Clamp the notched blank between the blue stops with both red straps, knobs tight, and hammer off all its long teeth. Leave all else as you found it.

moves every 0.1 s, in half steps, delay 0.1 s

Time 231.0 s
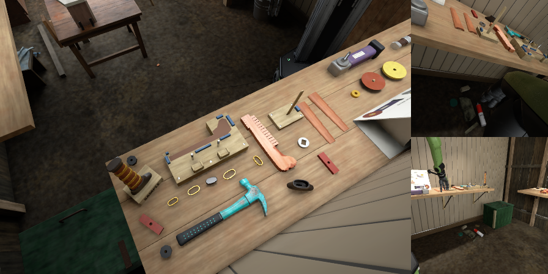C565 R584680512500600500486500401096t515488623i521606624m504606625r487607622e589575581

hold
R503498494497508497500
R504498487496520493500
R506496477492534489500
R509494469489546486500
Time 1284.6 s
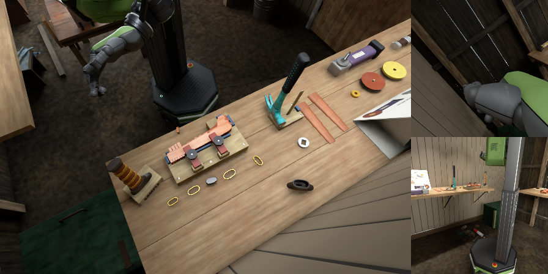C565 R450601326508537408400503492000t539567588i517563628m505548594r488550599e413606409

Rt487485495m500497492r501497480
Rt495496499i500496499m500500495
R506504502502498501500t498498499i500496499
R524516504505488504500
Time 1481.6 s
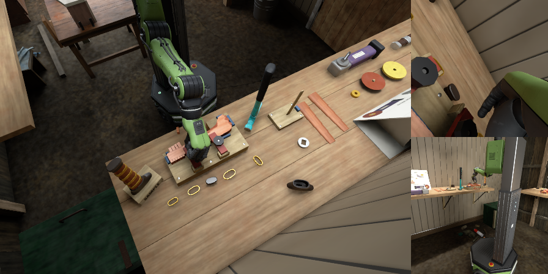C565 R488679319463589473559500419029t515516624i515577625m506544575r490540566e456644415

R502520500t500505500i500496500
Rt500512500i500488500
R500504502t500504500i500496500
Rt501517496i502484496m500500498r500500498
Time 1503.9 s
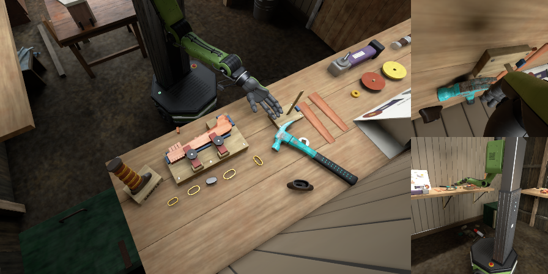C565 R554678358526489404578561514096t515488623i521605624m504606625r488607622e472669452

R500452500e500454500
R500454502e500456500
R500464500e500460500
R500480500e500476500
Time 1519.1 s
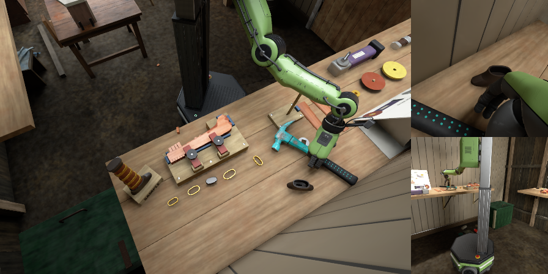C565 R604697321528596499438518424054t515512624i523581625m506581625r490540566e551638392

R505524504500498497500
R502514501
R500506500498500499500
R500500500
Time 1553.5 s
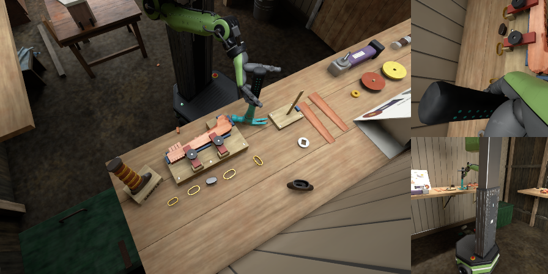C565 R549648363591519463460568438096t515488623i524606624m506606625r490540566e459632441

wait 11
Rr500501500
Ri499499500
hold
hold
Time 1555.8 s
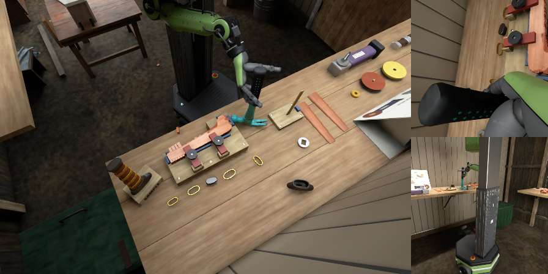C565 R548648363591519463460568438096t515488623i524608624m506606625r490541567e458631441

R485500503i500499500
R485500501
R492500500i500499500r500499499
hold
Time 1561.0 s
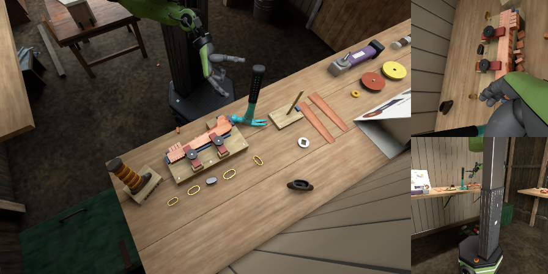C565 R517648377591520464461569439096t515488623i523606624m506606625r490540566e419617449

B439500499
B445500499
B455500499
B468500499
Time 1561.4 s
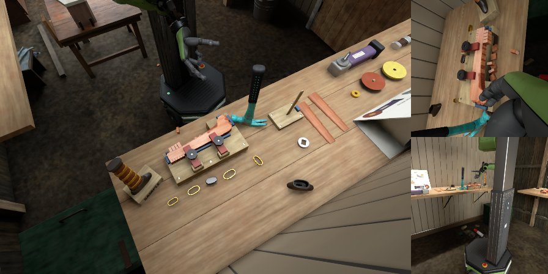C565 R498648394591520464461569439096t515488623i523606624m506606625r490540566e402617465

B483500500
hold
hold
hold
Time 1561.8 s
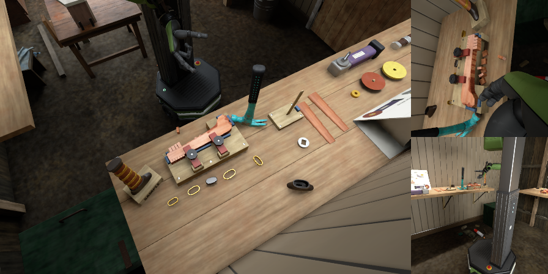C565 R494648398591520464461569439096t515488623i523606624m506606625r490540566e398617468

hold
hold
hold
R502496498
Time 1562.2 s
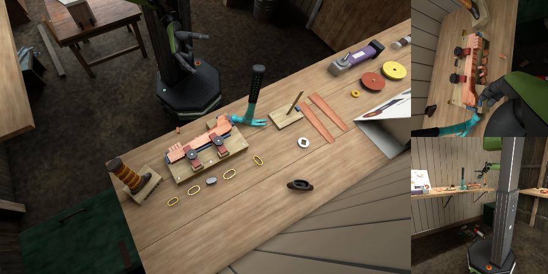C565 R494648398591520464461569439096t515488623i523606624m506606625r490540566e398617468

R502484498e500484500
R500468500e500466500
R500460502e502458502
R500468502e502466502
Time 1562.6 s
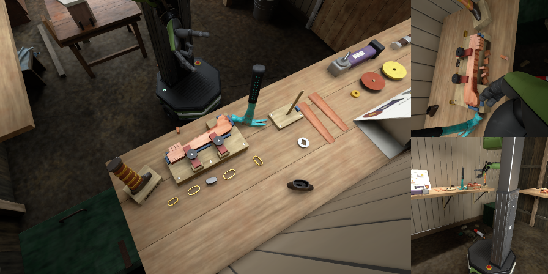C565 R494643398591520464461569439096t515488623i523606624m506606625r490540566e398611468

R500482500e502482500
hold
hold
hold
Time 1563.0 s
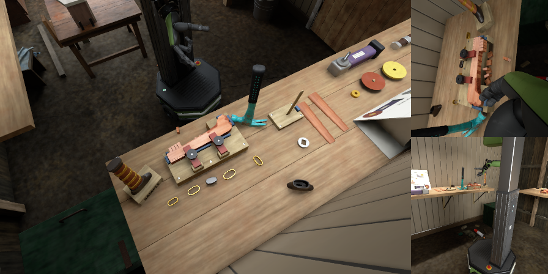C565 R494640398591520464460569439096t515488623i523606624m506606625r490540566e398609468

hold
hold
hold
Ri499500500m500495500
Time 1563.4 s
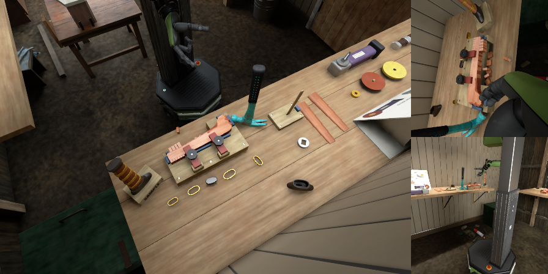C565 R494640398591520464461569439096t515488623i523606624m506606625r490540566e398609468

Ri497500500m499471496
Ri494500500m499447477
Ri493500500m500449460
Rm501471456
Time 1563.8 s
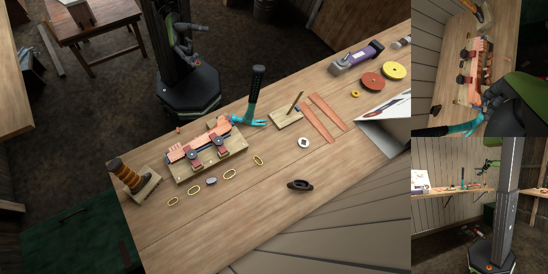C565 R494640398591520464461569439081t515488623i519606624m505562611r490540566e398609468

Rm501490473
hold
Rm500499497
hold
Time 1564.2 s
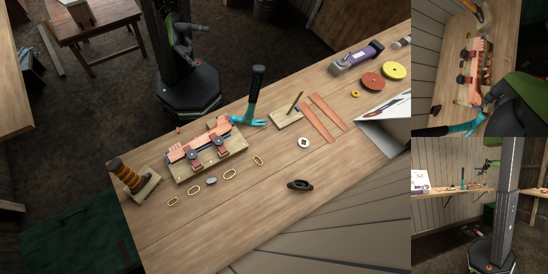C565 R494640398591520464461569439071t515488623i515605624m506543574r490540566e398609468

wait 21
R516490491492498509500t500512502i500494502
R533478480484494517500t500517502i500488502
R554468464476488528500t500515501i500488501
R567462450471484533500t500511500i500490500
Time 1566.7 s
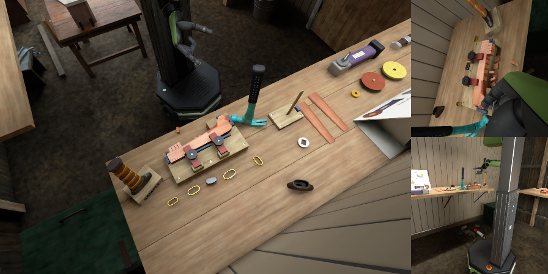C565 R500637394590527466456557431050t515503625i515593626m506543574r490540566e406614467

R573460433468482537500t500504499i500491499
R570458424468480538500t500502500i500501500
R563456427471478541500t500514499i500490500m500500498r500501499
R558452436473478544500t500504500i500496500m500501500r500501500
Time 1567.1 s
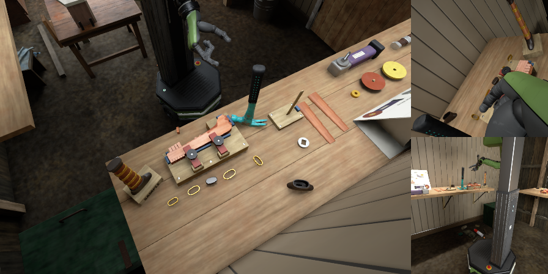C565 R513630382586542470455532416043t515508624i515589626m506543574r490540566e422619461

R561448439475478544500i500497500
R569444438474476540500i500500499m500500501r500500501
R576444434473476531500i500499500
R577448432474476527500i500499500
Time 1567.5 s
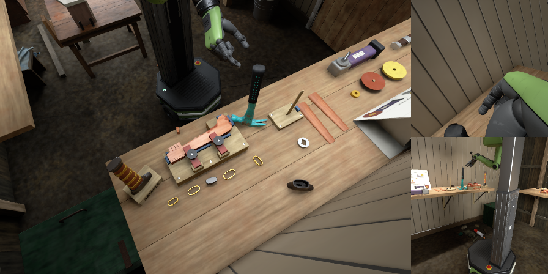C565 R528618367575561474467500406036t515512624i515582625m506544574r490541566e448617448

R572454437481478533500
R559462449490480539500
R529486479506486542500
R494512509522494543500
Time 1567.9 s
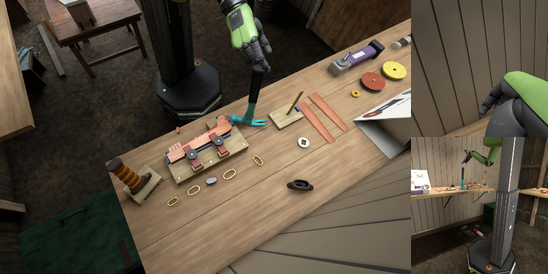C565 R540612357563575478482487403036t515512624i515582625m506544574r490541566e464611441

R472522527526500536500
R468520528522502525500
R480512518512502513500
hold
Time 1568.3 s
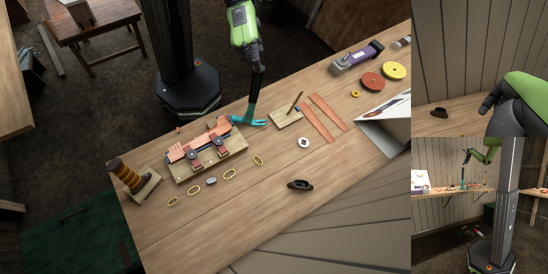C565 R534616362544589492484499401036t515512624i515582625m506544574r490541566e470607438

hold
hold
R504516501501502496500
R510532500500502492500
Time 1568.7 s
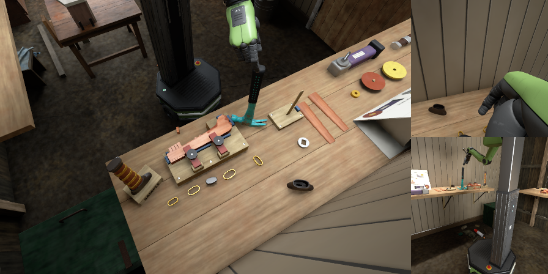C565 R535617362545589492483500401036t515512624i515582625m506544574r490541566e470607438

R512544500498502489500
R512542500498502489500
R508538500498500491500
R504532501
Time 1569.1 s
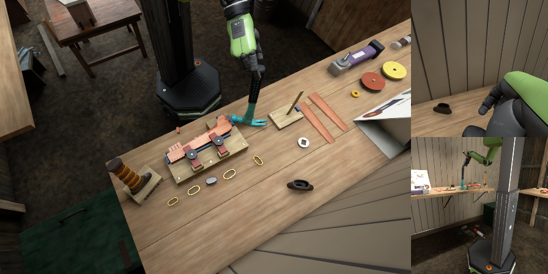C565 R537626362550586491482500402036t515512624i515582625m506544574r490541566e468610441

R500528500498500498500
R500524500500500498500
R500514500
hold
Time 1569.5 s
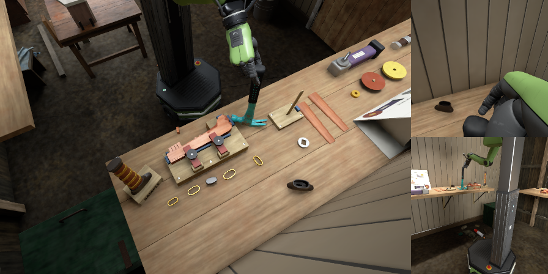C565 R537631362552585491483500402036t515512624i515582625m506544574r490541566e467612443

hold
Rt500504500i500496500
Rt500505500i500495500
Ri500495500
Rt500504500i500495500
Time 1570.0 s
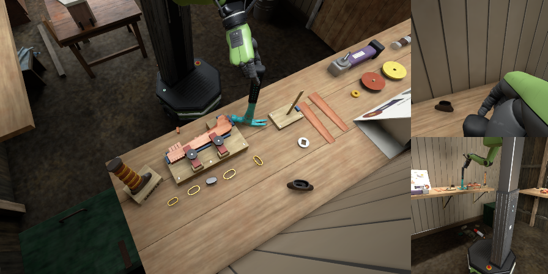C565 R537631362552585491483500402031t515515624i515578626m506544574r490541566e467612443

Rt500504500i500495500
Ri500495500
Rt500504500i500495500
Rt500504500i500495500
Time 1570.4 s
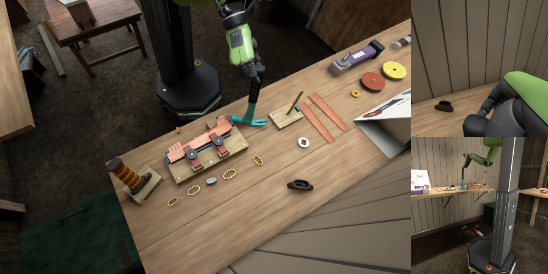C565 R537631362552585491483500402023t515520624i515572626m506543574r490541566e467612443

Rt500504500i500494500
Rt500504500i500494500
Rt500504500i500494500
Rt500504500i500494500
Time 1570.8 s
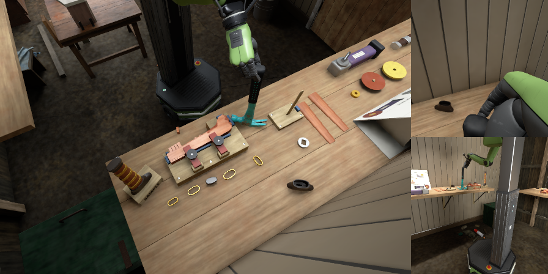C565 R537631362552585491483500402015t515524624i516566626m506543574r490541566e467612443

Rt500501500
Rt500507498i501492497m500500499r500500499
Rt501516496i502485495m500500497r500500497
Rt501523493i503480492
Rm500500497r500500497
Rt502522493i504479492m500500497r500500497
Rm500500497
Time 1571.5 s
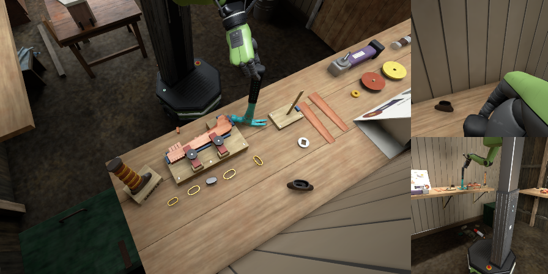C565 R537631362552585491483500402012t515526624i515562625m506544571r490541563e467612443

Rm500500497r500500497
hold
Rm500500497r500501497
R502494502499498504500
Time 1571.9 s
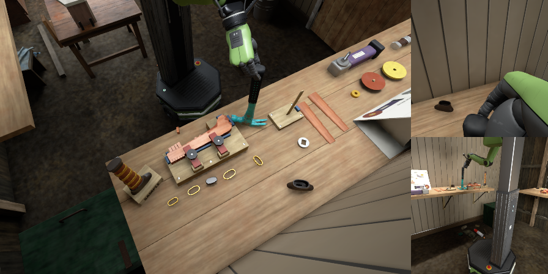C565 R537631362552585491483500402011t516527624i517562625m506544568r490541559e467612443

R504490503500494508500t502521494m500500497r500501497
R509490504500490510500
R513490507502490513500m500501498r500501498
R513490509502488513500
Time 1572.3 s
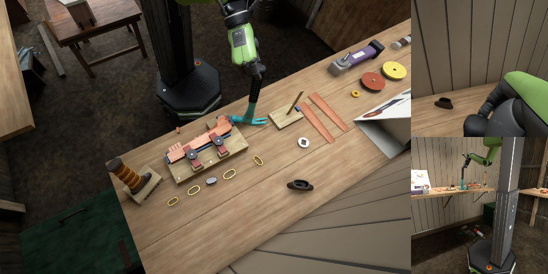C565 R538631363546589495488500401012t515526624i517562625m506544564r490542556e470610442

R511490508500488510500
R507490505498490510500
R505492503500490510500
R506490501500488510500
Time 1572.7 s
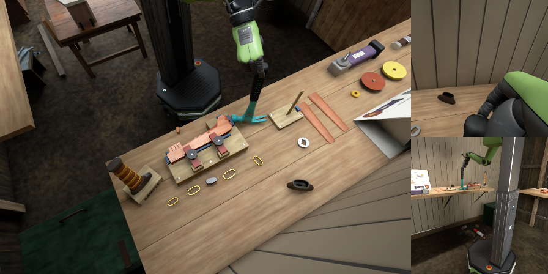C565 R540630364540592498495500400012t515526624i517562626m506545563r490543555e472609441

R505490503498488512500
R504492503498488510500
R504494503498488510500t504522493m500500499
R505494503498488510500
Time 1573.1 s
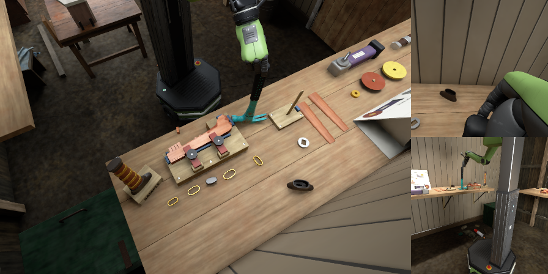C565 R541630364532595500504499400012t515526624i517562626m506545563r490543555e474607440

R505494503500488510500
R505494503500488510500
R504494503498488510500
R504492503498488510500
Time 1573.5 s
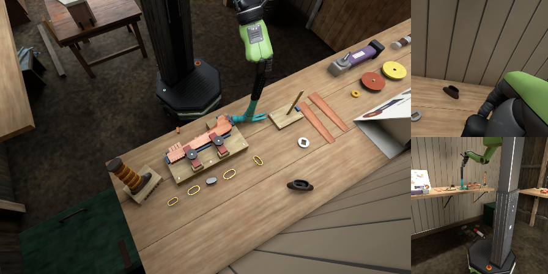C565 R542630364524597502514499401012t516526624i517562626m506545562r490543555e477605439

R504494503500488510500
R505494503500488510500
R505494503498486510500
R504494503498486510500
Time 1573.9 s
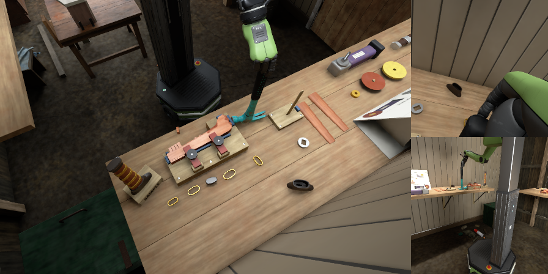C565 R542630364517599504523500403012t516526624i517562626m506545562r490543555e480603438

R504494503498486510500
R504494503496488507500
R504494503495488507500
R502494502496486507500
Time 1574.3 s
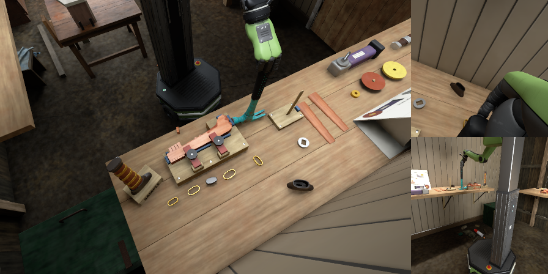C565 R543630365510599503532499405012t516526624i517562626m506545562r490543555e481602438

R502492502496486509500
R504494503496486507500
R504496503496488507500
R502494500496488507500
